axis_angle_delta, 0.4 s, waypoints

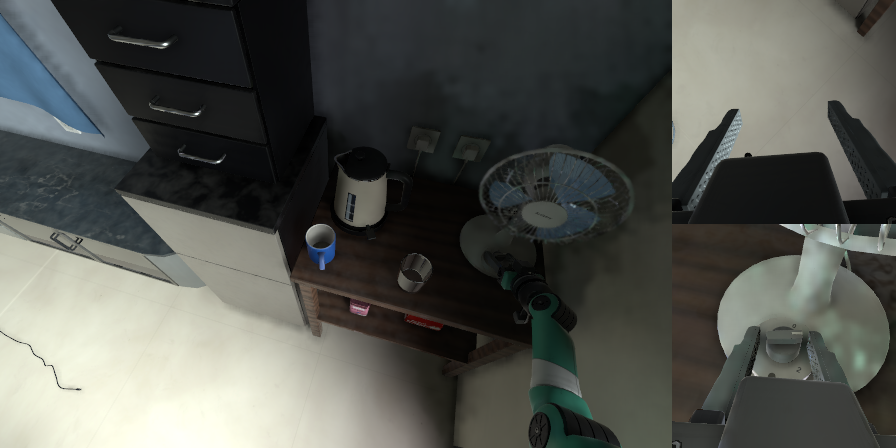R 333 -604 801, 63 -50 -59, -62 -78 0, 43. L 239 199 639, 48 0 -88, 0 -100 0, 80. Camera 259 -38 1532, 46 -29 -84, -54 -84 0

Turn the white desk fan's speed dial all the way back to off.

right position: -0.1 -0.1 0.2; rotation: -0.02 -0.03 1.00 13.8; gripper: 2.8
left position: 0.0 0.0 0.0; rotation: 0.10 -0.12 0.99 0.1
